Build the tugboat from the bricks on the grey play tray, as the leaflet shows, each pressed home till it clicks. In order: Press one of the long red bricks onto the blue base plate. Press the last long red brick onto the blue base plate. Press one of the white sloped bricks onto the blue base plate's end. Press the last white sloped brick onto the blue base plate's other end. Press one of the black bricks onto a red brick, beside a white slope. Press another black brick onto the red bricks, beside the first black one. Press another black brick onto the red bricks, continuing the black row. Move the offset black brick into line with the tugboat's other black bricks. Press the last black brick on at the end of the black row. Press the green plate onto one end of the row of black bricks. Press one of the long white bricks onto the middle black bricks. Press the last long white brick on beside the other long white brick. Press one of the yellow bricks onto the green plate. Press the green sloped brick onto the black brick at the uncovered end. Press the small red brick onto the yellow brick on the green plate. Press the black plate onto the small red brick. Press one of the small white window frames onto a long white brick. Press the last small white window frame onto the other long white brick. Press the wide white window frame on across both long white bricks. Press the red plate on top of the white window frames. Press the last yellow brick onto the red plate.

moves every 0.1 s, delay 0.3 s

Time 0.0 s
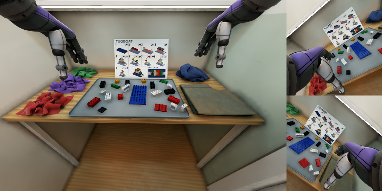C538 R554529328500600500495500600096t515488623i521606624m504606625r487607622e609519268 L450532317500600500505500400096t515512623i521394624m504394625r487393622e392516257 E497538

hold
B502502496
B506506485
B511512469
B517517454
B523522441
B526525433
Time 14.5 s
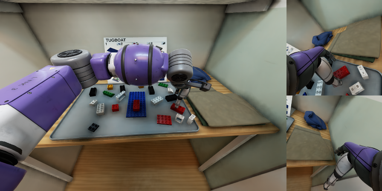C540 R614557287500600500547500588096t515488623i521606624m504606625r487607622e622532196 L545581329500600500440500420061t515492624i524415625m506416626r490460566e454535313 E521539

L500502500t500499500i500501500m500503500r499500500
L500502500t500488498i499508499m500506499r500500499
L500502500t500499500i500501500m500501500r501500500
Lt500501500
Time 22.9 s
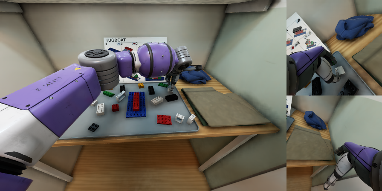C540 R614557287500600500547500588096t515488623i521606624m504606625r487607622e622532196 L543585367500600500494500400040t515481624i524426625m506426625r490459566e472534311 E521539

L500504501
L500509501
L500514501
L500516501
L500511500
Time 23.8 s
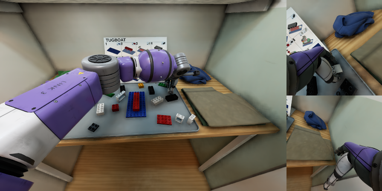C540 R614557287500600500547500588096t515488623i521606624m504606625r487607622e622532196 L543591367500600500494500400040t515481624i524426625m506426625r490459566e472538310 E521539

L500501500t500495500i500504500m500504500
hold
L500501500t500496500i500504500m500504500
Lt500497500i500503500m500504500
Lt500497500i500504500
L499499499t501495499i499502500
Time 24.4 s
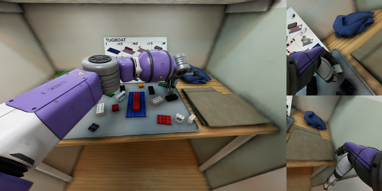C540 R614557287500600500547500588096t515488623i521606624m504606625r487607622e622532196 L543592367500600500494500400033t515477624i524430625m506429625r490459566e472538310 E521539

L498492498500501500500t502479494i499509498m499509497r500500498
L494484495500505500500t504465486i498516494m499516493r500500497
L485479486500513500500t504462483i498519493m499518492
L474481477500521500500t504462483i497521493m499520491r500500497e449487507
L468484472499527500500r500500497
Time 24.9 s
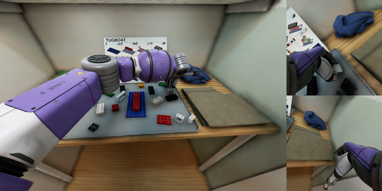C540 R614557287500600500547500588096t515488623i521606624m504606625r487607622e622532196 L542591367500600500494500400027t515474624i524432625m506432625r490459565e471537311 E521539

L465487469499530500500
L464490468499531500500r500499497
L463492467499531500500
L463493467499531500500e445497485
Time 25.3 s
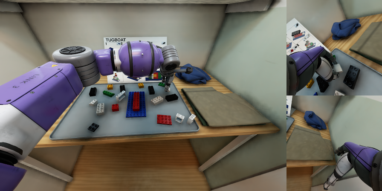C540 R614556287500600500547500588096t515488623i521606624m504606625r487607622e622532196 L534583358500600501467501405025t515473624i523432625m505433625r490459561e453533312 E521539

L465495468499531500500m501519492r500499497
L465496468499531500500
L464498468499531500500
L465500469499530500500
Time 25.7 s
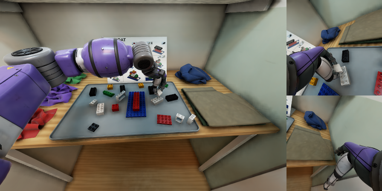C540 R614556287500600500547500588096t515488623i521606624m504606625r487607622e622532196 L519579345500600501430501428025t515473624i523432625m505433625r490458558e428533308 E521539

L466502470499529500500
L470506473499526500500
L476508478499521500500
L483511484499515501500
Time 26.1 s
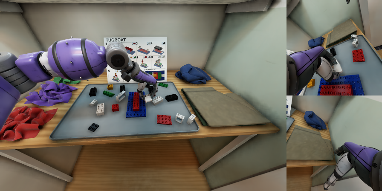C540 R614557287500600500547500588096t515488623i521606624m504606625r487607622e622532196 L506578333500600501409501459025t515473624i523433625m507433625r490458556e411534300 E521539

L491512491499509501500
L496509497
L499504500
L500501500
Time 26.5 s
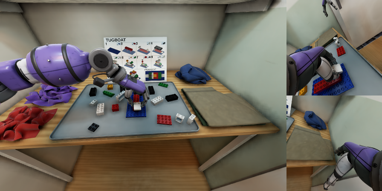C540 R614557287500600500547500588096t515488623i521606624m504606625r487607622e622532196 L494581322501600501400501494025t515473624i523433625m507433625r490458556e402537293 E521539

hold
L500501500
L499505500500499499500
L498510500499499498500
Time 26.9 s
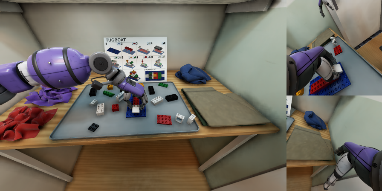C540 R614557287500600500547500588096t515488623i521606624m504606625r487607622e622532196 L493583321500600500400500498025t515473624i523433625m507433625r490458556e402538293 E521539

L498512501
L500512502
L501510502e501499501
L500506501
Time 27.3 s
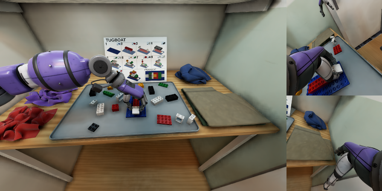C540 R614557287500600500547500588096t515488623i521606624m504606625r487607622e622532196 L493586321502600499400502497025t515473624i523433625m507433625r490458556e401539292 E521539

L500502500
hold
hold
L500505500
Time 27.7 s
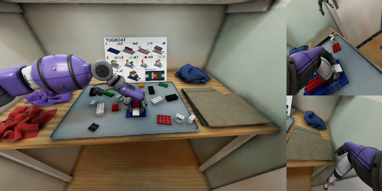C540 R614557287500600500547500588096t515488623i521606624m504606625r487607622e622532196 L493589322502600499400502497025t515473624i523433625m507433625r490458556e401539292 E521539

L500509500
L499512500
L499514500500500500500
L499514500
hold
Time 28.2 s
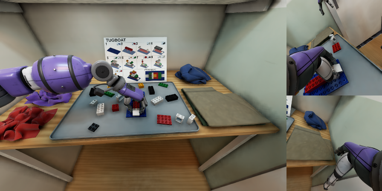C540 R614557287500600500547500588096t515488623i521606624m504606625r487607622e622532196 L493590322502600499400502496025t515473624i523433625m507433625r490458556e401539293 E521539

hold
L499506500t502479494i499510498m499510497
L499500500t500499500i500500501m500501500
L500500500t500501500i500499500m500499500
L500499500t500501500i500499500m500499500
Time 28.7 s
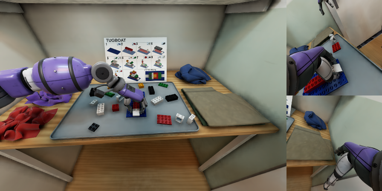C540 R614557287500600500547500588096t515488623i521606624m504606625r487607622e622532197 L493591322503600500400503496025t515473623i523433625m507433624r490458556e401540293 E521539

L500490500t500501499i500499499m500499499
L497481501500498500500t500502500i500498500m500498500
L484476505500490500500t500507500i500494500m500494500r500501504
L469479509500481501500t500506500i500495500m500495500r500501505
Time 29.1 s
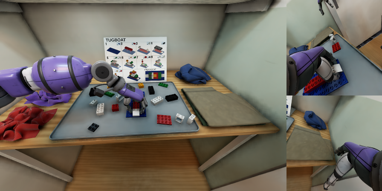C540 R614557287500600500547500588096t515488623i521606624m504606625r487607622e622532196 L493590322502600499400502496030t515475624i523431626m507431625r490458556e401540292 E521539

L458485512500474501500t500503501i500498500m499498501r500501505
L454493514500471500500r500501506
L452498515500470500500
L451500515500470501500r500501504
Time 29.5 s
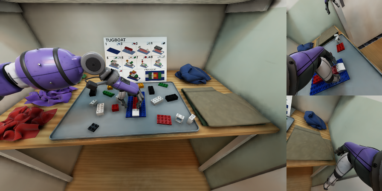C540 R614557287500600500547500588096t515488623i521606624m504606625r487607622e622532196 L486582324502600499402501483040t515481624i524426625m507426625r490459559e396537287 E521539

L452501515500470501500
L453503514500470501500
L452505514500470501500
L454506514500471501500
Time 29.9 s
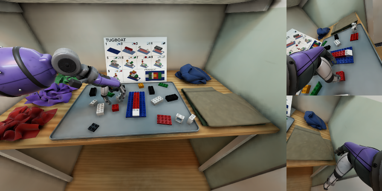C540 R614557287500600500547500588096t515488623i521606624m504606625r487607622e622532196 L466580330501600500418501443040t515481625i523426625m506426626r490460565e386536273 E521539

L459507513500474501500e493501484
L467507510500479501500e495502489
L476508507500485501500e496502493
L484508505500490501500e499500497
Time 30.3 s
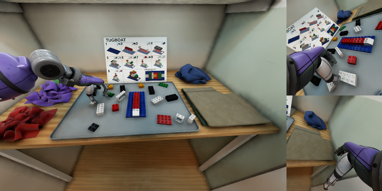C540 R614557287500600500547500588096t515488623i521606624m504606625r487607622e622532196 L446582336501600500449500414040t515481625i524426625m506426626r490460566e381536262 E521539

L492505503e499500499
L497502501500498500500e500500499
Le500501500
hold
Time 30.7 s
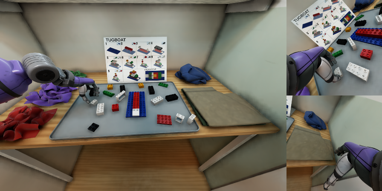C540 R614556287500600500547500588096t515488623i521606624m504606625r487607622e622532196 L436585339500600500471500404040t515481625i524426625m506426626r490460566e379536259 E521539

hold
L501505500500502500500
L501510500500503500500
L500514500
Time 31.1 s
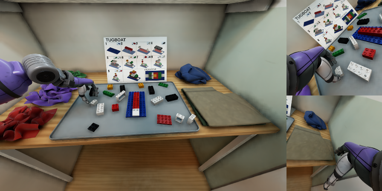C540 R614556287500600500547500588096t515488623i521606624m504606625r487607622e622532196 L435585339500600500473500404040t515481625i524426625m506426626r490460566e379536258 E521539

L500515500
L500510500
L500504500
hold
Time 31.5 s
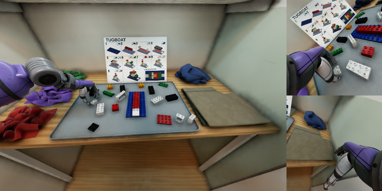C540 R614556287500600500547500588096t515488623i521606624m504606625r487607622e622532196 L435588339500600500470500404040t515481625i524426625m506426626r490460566e379536258 E521539

hold
L500501500t500496500i500503500m500504500
Lt500494500i500505500m500506500
L500501500t500494500i500505500m500506500
Lt500495500i500505500m500506500
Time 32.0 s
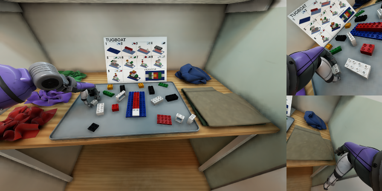C540 R614556287500600500547500588096t515488623i521606624m504606625r487607622e622532196 L435591339500600500470500405040t515481625i524426625m506426626r490460566e379536258 E521539

Lt500499500i500505500m500501500
L501499500t501492498i500503499m500505498
L503492501500501500500t502476493i499510497m500512495r500499498
L507483503501504500500t504462484i498517494m499518492r500500497
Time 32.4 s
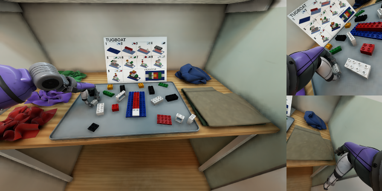C540 R614556287500600500547500588096t515488623i521606624m504606625r487607622e622532196 L435591339500600500470500405029t515476625i524431626m506432626r490460566e379536258 E521539

L520477508500513500500t505459481i497520493m499520490
L533476512500521500500i497521493m499521490r500500497
L543478517500527500500r500500497
L547482518500529500500
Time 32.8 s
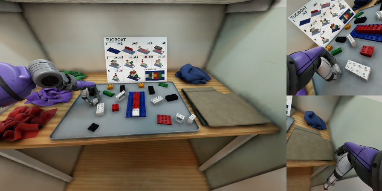C540 R614556287500600500547500588096t515488623i521606624m504606625r487607622e622532196 L436588340500600500468500405026t515474624i524433625m506433625r490460564e380536259 E521539

L548486518500530500500t504461482r500499497e525497543
L549488518500531500500e530495543
L547491518500530500500
L548495518500530500500r500499497
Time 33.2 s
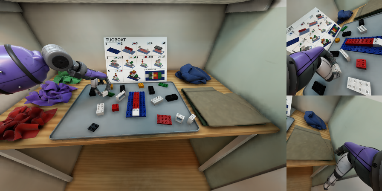C540 R614556287500600500547500588096t515488623i521606624m504606625r487607622e622532196 L452579346500600500437500422025t516473624i523432625m506433625r490460561e386536273 E521539

L548499518501530500500
L545503517501528499500
L539509515501524499500
L532514512501520500500
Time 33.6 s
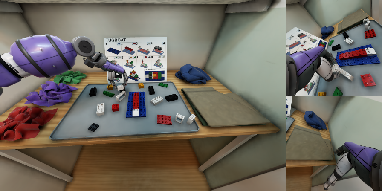C540 R614557287500600500547500588096t515488623i521606624m504606625r487607622e622532196 L472575353500600499410499456025t515473624i523432625m507433625r490459558e400535292 E521539

L520517508501513500500
L509516504500506500500e512505505
L502511501e503502501
L500504500e500500500
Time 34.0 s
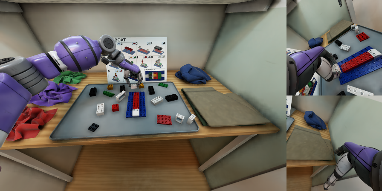C540 R614557287500600500547500588096t515488623i521606624m504606625r487607622e622532196 L489579360500600500400500491025t515473624i523432625m507433625r490458556e418538304 E521539

Le499499500
hold
hold
L499505500499501500500
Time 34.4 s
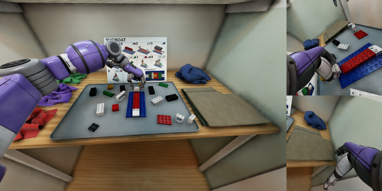C540 R614557287500600500547500588096t515488623i521606624m504606625r487607622e622532196 L491583361500600500400500496025t515473624i523432625m507433625r490458556e422539306 E521539

L499510500498502499500
L500513499
L500511499
L500509499
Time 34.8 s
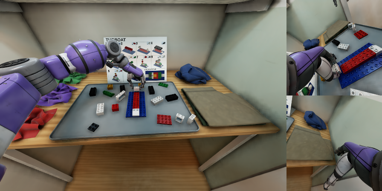C540 R614556287500600500547500588096t515488623i521606624m504606625r487607622e622532196 L491584361500600500400500496025t515473624i523432625m507433625r490458556e422539306 E521539

L499507500
hold
hold
L500501500
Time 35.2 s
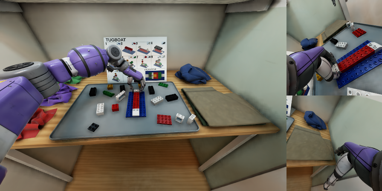C540 R614556287500600500547500588096t515488623i521606624m504606625r487607622e622532196 L491588360501600498400501498025t515473624i523432625m507433625r490458556e422541306 E521539

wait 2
L500504500
L500508500
L500512500
L500515500
L500513500
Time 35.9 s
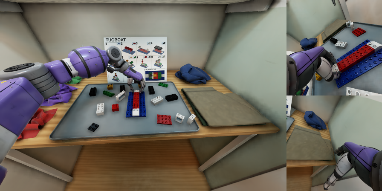C540 R614556287500600500547500588096t515488623i521606624m504606625r487607622e622532196 L491589360501600498400501498025t515473624i523433625m507433625r490458556e422542306 E521539

L499513500
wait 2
L499506500t502478493i499510497m499511496r500499500
L499500500t499500500i500501500m500501500r500501500
L500499500t500501500i500499500m500499500r500501500
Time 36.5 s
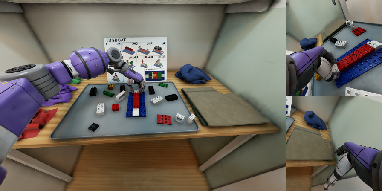C540 R614556287500600500547500588096t515488623i521606624m504606625r487607622e622532197 L491590361502600499400502498025t515473624i523433625m507433625r490458556e422543306 E521539

L500498500499500500500t500501500i500499500m500499500r500501500
L500492500t500501500i500498500m500498500r500499500
L498484501t500502500i500498500m500498500
L488479507501497500500t500507500i500494500m500494500r500501504
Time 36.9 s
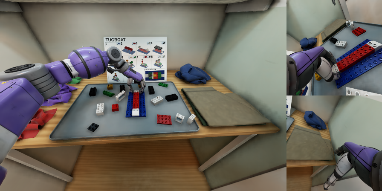C540 R614556287500600500547500588096t515488623i521606624m504606625r487607622e622532196 L491590360501600498400501498029t515475624i524431626m506432625r490459556e422542305 E521539

L476478514501493500500t500505500i500496500m500496500r500501505e490487495
L465482520501490500500i500498500r500501505
L460488523501489501500r500501506
L462494522501490501500
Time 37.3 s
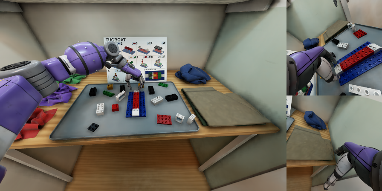C540 R614556287500600500547500588096t515488623i521606624m504606625r487607622e622532196 L488583362501600498400501495038t515480624i524427626m506427626r490459558e421541306 E521539

L469498518501492501500t500499500
L479502513501494501500
L486505508500496501500r500500501
L493505504500498500500
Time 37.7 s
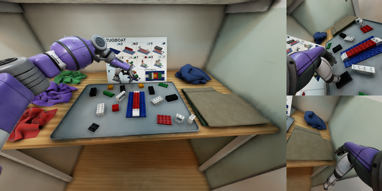C540 R614557287500600500547500588096t515488623i521606624m504606625r487607622e622532196 L473579371501600500402501481040t515481624i524426626m506426626r490460565e417538304 E521539

hold
hold
hold
L501504500
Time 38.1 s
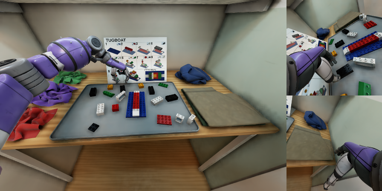C540 R614557287500600500547500588096t515488623i521606624m504606625r487607622e622532196 L467581374500600500403500476039t515480624i524426626m506426626r490460566e417538303 E521539

L502509500
L502517500
L501523500e499506499
L500522500
L499514500
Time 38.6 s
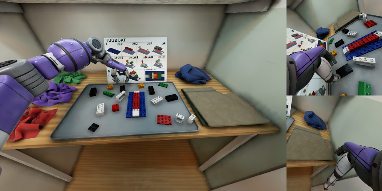C540 R614557287500600500547500588096t515488623i521606624m504606625r487607622e622532196 L468582374500600500403500476039t515480624i524426626m506426626r490460566e417539303 E521539

L500507500
L500503500
hold
hold
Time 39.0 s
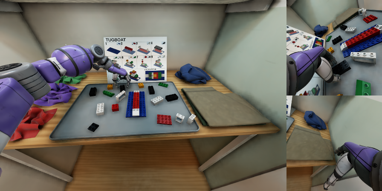C540 R614556287500600500547500588096t515488623i521606624m504606625r487607622e622532196 L468590374500600500403500476039t515480624i524426626m506426626r490460566e417541303 E521539

L500501500t500495500i500505500m500505500
L500502500
Lt500495500i500506500m500506500
Lt500496500i500506500m500506500
Lt500501500i500506500m500501500
